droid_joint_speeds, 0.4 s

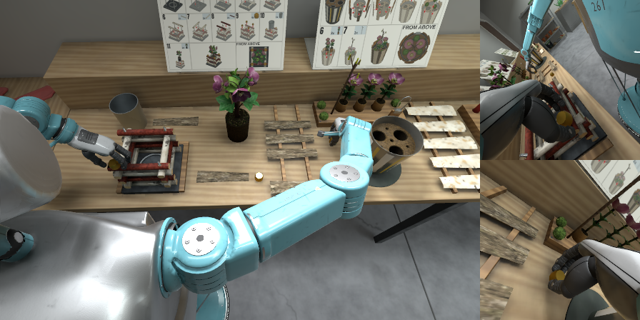R joints 79 69 -99 48 107 -30 -7, 519 -663 18, 0 0 -100, 94 -34 0, 18, tips 16 30 124, 24 61 125, 5 65 124. L joints 130 36 -127 125 120 -28 -25, 355 59 165, 0 1 -100, 0 100 1, 45, tips 16 -17 125, 24 -76 126, 6 -77 125. Torso joints 319. Base. Camera -15 -300 787, 51 -1 -86, -3 -100 -1

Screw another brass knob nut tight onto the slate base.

[0.00, 0.00, 0.00, 0.00, 0.00, 0.00, 0.00, 0.96, 0.000, 0.000, 0.000, 0.000, 0.000, 0.000, 0.000, 0.000, 0.000, -0.05, 0.04, 0.03, -0.02, 0.02, -0.02, -0.06, 0.67, -0.002, -0.018, 0.000, 0.000, 0.017, 0.000, 0.000, 0.013, 0.000, 0.000, 0.000, 0.000, 0.000]
